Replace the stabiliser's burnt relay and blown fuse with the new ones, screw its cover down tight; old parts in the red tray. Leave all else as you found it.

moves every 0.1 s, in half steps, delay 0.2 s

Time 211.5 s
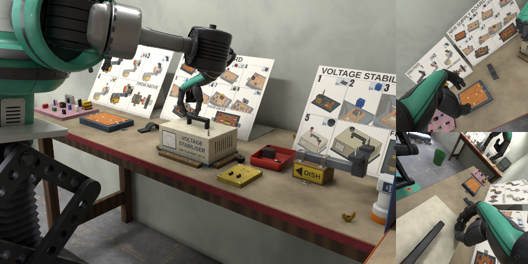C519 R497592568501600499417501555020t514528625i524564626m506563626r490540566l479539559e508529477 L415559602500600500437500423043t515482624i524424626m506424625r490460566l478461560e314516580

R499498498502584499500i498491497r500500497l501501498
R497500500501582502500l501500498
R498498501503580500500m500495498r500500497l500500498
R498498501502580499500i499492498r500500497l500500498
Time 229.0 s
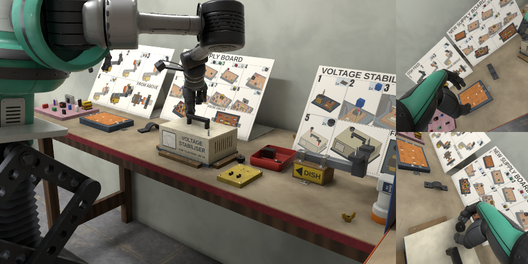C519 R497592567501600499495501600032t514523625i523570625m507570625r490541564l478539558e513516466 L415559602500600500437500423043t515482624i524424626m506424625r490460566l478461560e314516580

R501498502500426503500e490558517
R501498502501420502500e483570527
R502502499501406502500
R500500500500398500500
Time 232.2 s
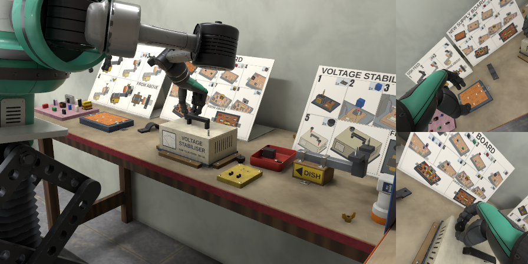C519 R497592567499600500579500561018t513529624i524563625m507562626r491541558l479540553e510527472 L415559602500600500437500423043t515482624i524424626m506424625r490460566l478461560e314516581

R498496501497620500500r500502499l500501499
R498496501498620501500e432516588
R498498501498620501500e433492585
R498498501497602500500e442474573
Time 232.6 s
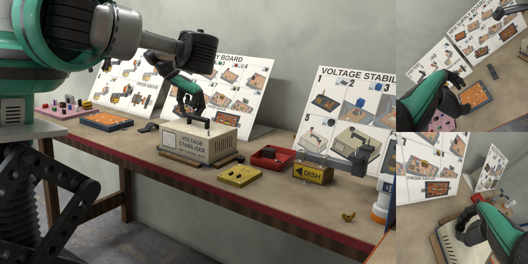C519 R497592568500600501598500482018t513529624i524563625m506562626r490542556l478542551e500533490 L415559602500600500437500423043t515482624i524424626m506424625r490460566l478461560e314516580

R498496501497580500500t505515496m499491496
R498496501498548501500
R498498501498522501500
hold
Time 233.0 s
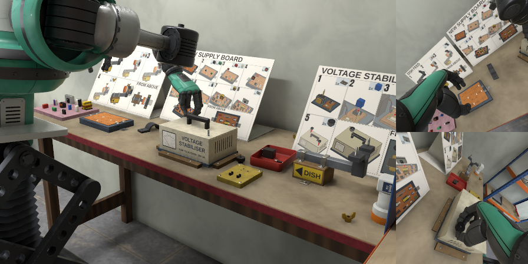C519 R497592568501600500567500426018t513529624i524563625m506562626r490543556l478542551e489531504 L415559602500600500437500423043t515482624i524424626m506424625r490460566l478461560e314516581

hold
R500500500500500500500
hold
hold
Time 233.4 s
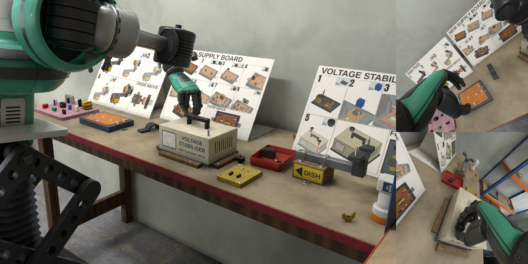C519 R497592568501600500564499423018t514530624i524563625m505562626r490543556l478542551e487531505 L415559602500600500437500423043t515482624i524424626m506424625r490460566l478461560e314516580

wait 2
R500498500500496503500t502508498i499497499m500495498
R500496500498490504500t501500500i500499500m500499500
R500496500498474504500t500499500i500501500m500501500
R500496500498452501500t500498500i500502500m500502500
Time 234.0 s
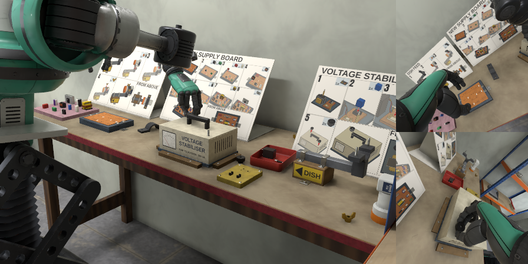C519 R497592568501600501564500423018t514529624i523563625m505562626r490543556l478542551e487531505 L415559602500600500437500423043t515482624i524424626m506424625r490460566l478461560e314516580

R500498500500422500500t500498500i500502500m500502500
R500498500500398500500t500498500i500503500m500502500e560474443
R499500498498386501500t500496500i500505500m500506499r500499504l500499503
R499500498498384501500t501497500i500503500m501505499
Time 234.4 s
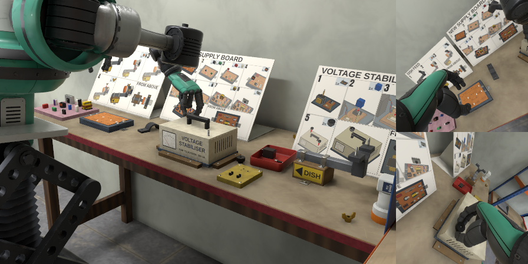C519 R497592568501600500586500448023t514527625i523565625m505565626r490543556l478542551e493530500 L415559602500600500437500423043t515482624i524424626m506424625r490460566l478461560e314516580

R499500498500384500500r500498507l501498506e558470417
R502498499500382500500i500501500l500499503
R500500497500382500500r500500503l500500503
R502500499500384500500r500500502l500500502e532478418
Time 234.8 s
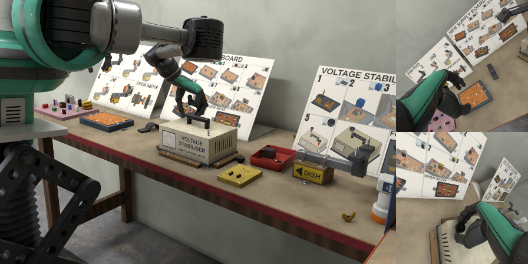C519 R497592568500600500596500527031t514524625i524569625m506570625r490542560l478541554e505524485 L415559602500600500437500423043t515482624i524424626m506424625r490460566l478461560e314516580

R500500500500392500500r500500502
R500498500501398502500e515468455
R502500499500408503500r500500502l501500501
R504498502501422502500r500499501
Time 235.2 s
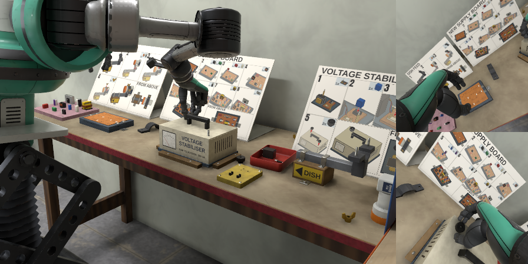C519 R496592568501600499547501589032t515524625i524570625m506570625r490541564l478540558e512519469 L415559602500600500437500423043t515482624i524424626m506424625r490460566l478461560e314516580

R504500502501430502500
R504498502500432503500l500499501
R502496503500430503500
R500498503501426502500e490560517
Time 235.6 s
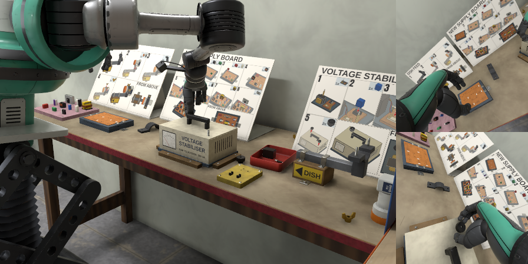C519 R497592567501600499490501599032t515524625i524570625m506570625r490540566l479540559e513516466 L415559602500600500437500423043t515482624i524424626m506424625r490460566l478461560e314516581

R501500502501420502500e483572527
R502502499498406501500
R500500500500396500500
R498498501501408502500
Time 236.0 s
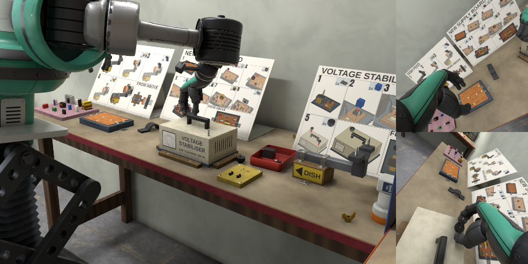C519 R497592568500600500442501581032t515523625i524570625m506570625r490540566l479539560e511526469 L415559602500600500437500423043t515482624i524424626m506424625r490460566l478461560e314516581

R498498501500434500500
R500500500499464498500
R500498500
hold
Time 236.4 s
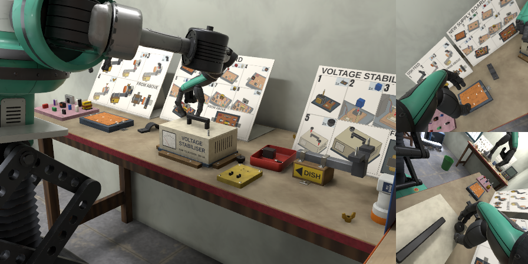C519 R497592568499600500405499532032t515523625i524570625m506570625r490540566l479539560e504530484 L415559602500600500437500423043t515482624i524424626m506424625r490460566l478461560e314516581

hold
R500500500500502500500t500504499i500498500m500497500
R500500500500506500500t500506499i500496500m500495500
R500500500500508500500t500505500
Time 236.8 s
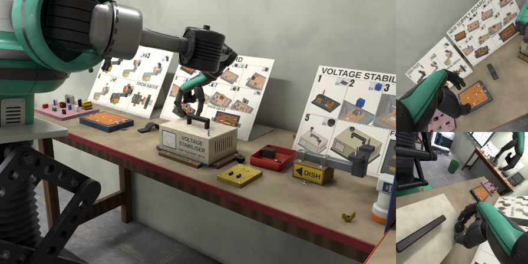C519 R497592568500600500404500527032t515524625i524570625m506570625r490540566l479539560e503530486 L415559602500600500437500423043t515482624i524424626m506424625r490460566l478461560e314516581

R502500499500512500500t500503500i500496500m500495500
R500500500500522500500t500498500i500496500m500495500
R500500500500538500500i500496500m500495500e521494460
R502500499499570498500i500501500m500495500
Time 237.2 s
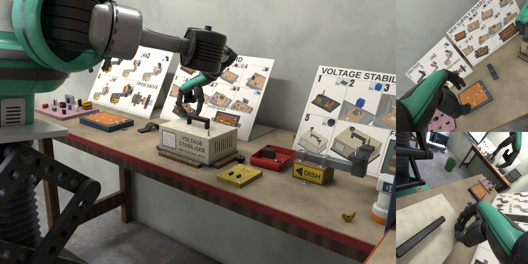C519 R497592568500600500406500534022t514528624i524566625m506564625r490540566l479539560e504530485 L415559602500600500437500423043t515482624i524424626m506424625r490460566l478461560e314516581

R503500498499596498500t501501500i500501500m500499500
R500500497502600499500t501510498i499496499m500496498r500501499l500500499e530474422
R500498497503590500500t502520495i499490498m499492496r500500497l501500497
R500498497503584500500t503525492i498487496m499488494
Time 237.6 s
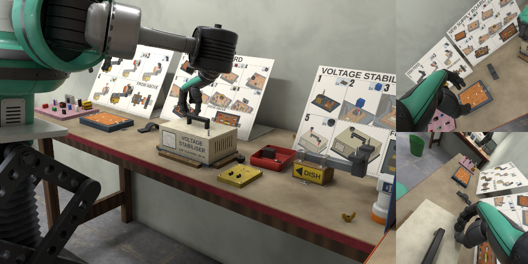C519 R497592568501600498435502576022t515526624i524565625m506562626r490540566l479539560e510529473 L415559602500600500437500423043t515482624i524424626m506424625r490460566l478461560e314516581

R499498498503580500500t503523492m499488494r500500497l501501497
R497498500502578499500t504523492i498487496m500487494r500500497l501501497
R497498500502578499500i498487496r500500497
R497498500500586500500t505523492r500500497l500500498
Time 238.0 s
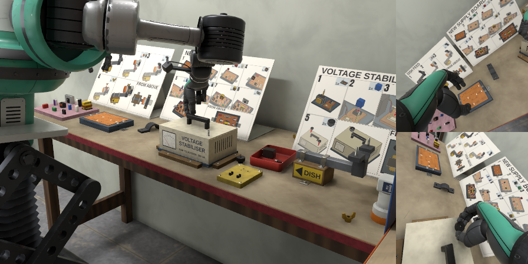C519 R497593568500600499488501599017t513530624i523563625m506561625r490540562l479539556e513523464 L415559602500600500437500423043t515482624i524424626m506424625r490460566l478461560e314516580

R498498501502594499500r500500497l500500498
R497496502502602499500
R497496502502612499500t506524492r500501498l500501498
R497496502500618500500e466524586
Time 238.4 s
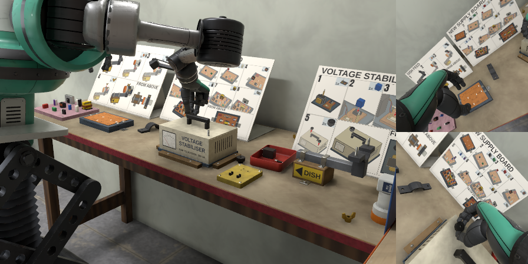C519 R497593567500600500548501588017t513530624i524563625m507561625r490540559l479540553e512524466 L415559602500600500437500423043t515482624i524424626m506424625r490460566l478461560e314516581

R497496502499620498500
R498496504499618498500t507524491m499488495r499501499l500501499e446522597
R498496504499618498500
R498496504497618500500e432520588
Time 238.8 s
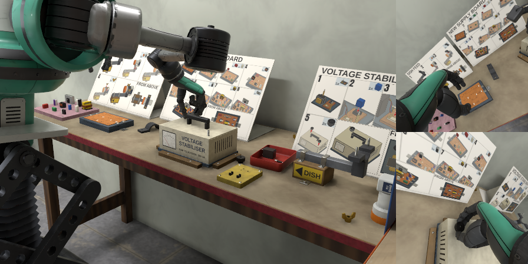C519 R497593567499600500597501525017t513530624i524562625m507561625r491541557l479541552e506530481 L415559602500600500437500423043t515482624i524424626m506424625r490460566l478461560e314516581

R497498502497620500500r500502499e431494586
R498498504497606500500e440474575
R500496503499582498500
R500496503500550500500
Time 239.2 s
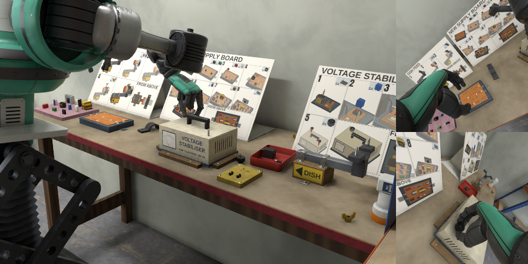C519 R497592567500600500584500446017t513530624i524563625m506561625r490542556l478542551e494533498 L415559602500600500437500423043t515482624i524424626m506424625r490460566l478461560e314516580

R501496502500522500500
hold
R501496502500502500500
hold
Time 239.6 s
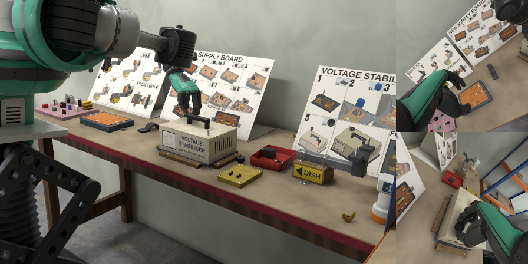C519 R496592567500600500564500423017t513530624i524563625m506561625r490543556l478542551e487531505 L415559602500600500437500423043t515482624i524424626m506424625r490460566l478461560e314516581

R500500500
Rt508524491i498486495
hold
hold
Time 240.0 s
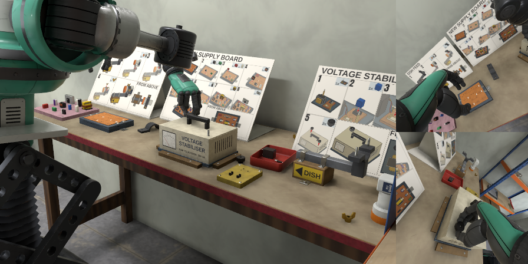C519 R496592567501600500563500423017t514530624i524563625m506560625r490543556l478542551e487531505 L415559602500600500437500423043t515482624i524424626m506424625r490460566l478461560e314516581

hold
R502498503500496500500t503514496i499492497m500494497
R503496505500490500500t500501500i500499500m500499500
R503496505498472501500t500499500i500501500m500501500
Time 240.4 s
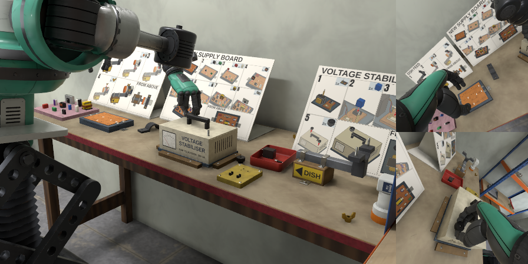C519 R496592567501600500564500423017t516530624i524563625m506560625r490543556l478542551e487531505 L415559602500600500437500423043t515482624i524424626m506424625r490460566l478461560e314516581

R502496503498452501500t500498500i500501500m500501500
R502498503500422500500t500498500i500502500m500501499
R501498502500396500500t500498500i500503500m500501499e563474440
R502498499500384500500t500495500i500505500m500507499r500499502l500499501
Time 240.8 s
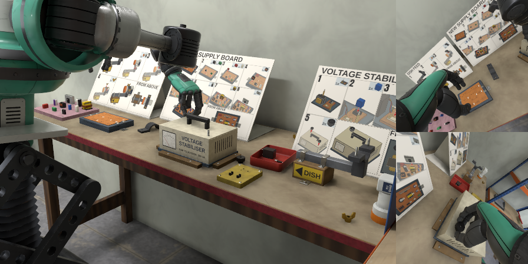C519 R497592568500600499580500440022t515528624i524565626m506563626r490543556l478542551e490531503 L415559602500600500437500423043t515482624i524424626m506424625r490460566l478461560e314516581

R502498499500384500500t500497500m500508499r500498506l500498505e564466420
R499500498500384500500m500506500r500499504l500499504
R499500498500384500500m500501500r500497504l500499503e551472412
R502500499500382500500r500498504l501498503
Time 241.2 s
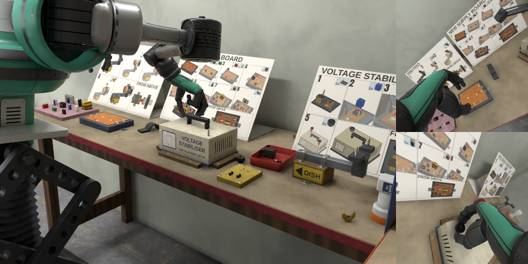C519 R497592568500600500599500517031t515524624i524570626m506571625r490541560l478540554e503525489 L415559602500600500437500423043t515482624i524424626m506424625r490460566l478461560e314516581

R503498500500384500500i499500500e532476418
R502500499500390500500l501499503
R502500499498398501500r500501502e515470455
R503502498500410503500
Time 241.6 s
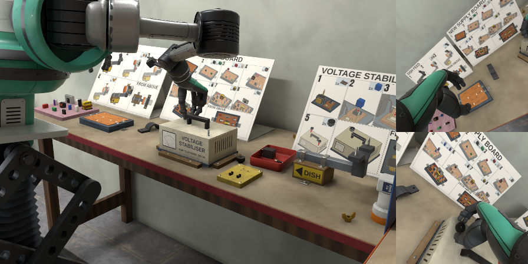C519 R496592568501600499554500584032t515524624i524570626m506570625r490539564l479538557e511520472 L415559602500600500437500423043t515482624i524424626m506424625r490460566l478461560e314516581

R504498502501422502500l500501501
R504498502501430502500
R504498502501432502500
R502498503500428503500
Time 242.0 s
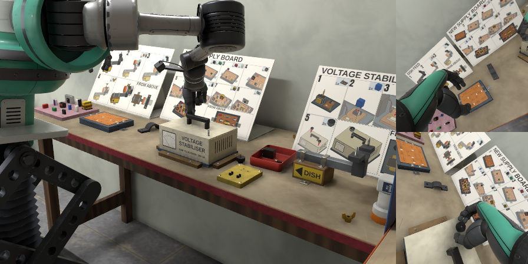C519 R496593567501600499496501600032t515524624i523570626m506570625r490540566l479539559e513516466 L415559602500600500437500423043t515482624i524424626m506424625r490460566l478461560e314516581

R501498502498426501500e488560518
R500498503501420502500e482568530
R502502499501406502500
R500502500501396502500
